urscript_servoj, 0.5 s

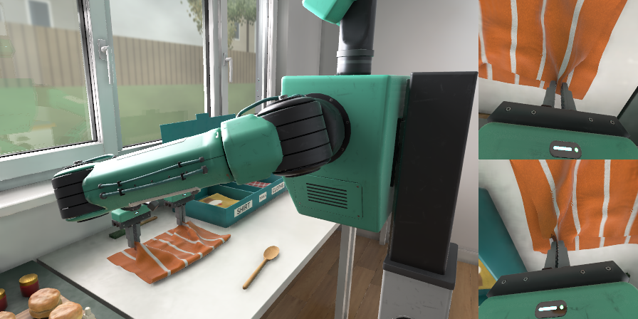R joints 76 15 -98 73 80 -74 60, 647 -36 39, 0 0 -100, 0 100 0, 2. L joints 72 29 -92 78 76 -76 50, 658 161 38, 0 -1 -100, 1 100 -1, 12. Torso joints 690. Base. Camera -154 740 543, 55 -80 -24, -82 -57 0
servoj([1.3254, 0.2661, -1.7190, 1.2750, 1.4011, -1.2993, 1.0504]) # right
rq_move(249) # right
servoj([1.2562, 0.5117, -1.5980, 1.3681, 1.3314, -1.3306, 0.8790]) # left
rq_move(227) # left
set_torso([0.690])
set_base([0.000, 0.000, 0.0000])

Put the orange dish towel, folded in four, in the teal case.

servoj([1.3119, 0.2487, -1.7168, 1.2235, 1.3988, -1.2881, 1.0184]) # right
rq_move(255) # right
servoj([1.2460, 0.4910, -1.5962, 1.3185, 1.3289, -1.3179, 0.8530]) # left
rq_move(239) # left
set_base([0.000, 0.000, 0.0003])
